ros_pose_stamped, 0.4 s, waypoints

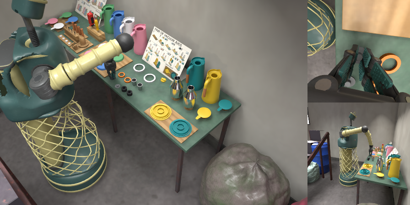R 450 265 35, 0 0 -100, 93 37 0, 13. Base. Camera 471 -1505 1665, 12 65 -75, 98 -19 -1
pose: {position: {x: 0.4498, y: 0.2653, z: 0.0350}, orientation: {x: -0.562, y: -0.827, z: -0.001, w: 0.000}}
gripper: {position: 0.0134}
base: {forward: 0.0000, left: 0.0000, turn_left: 0.000}

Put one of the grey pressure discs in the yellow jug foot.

pose: {position: {x: 0.4824, y: 0.2211, z: 0.0846}, orientation: {x: -0.580, y: -0.815, z: -0.002, w: 0.001}}
gripper: {position: 0.0000}
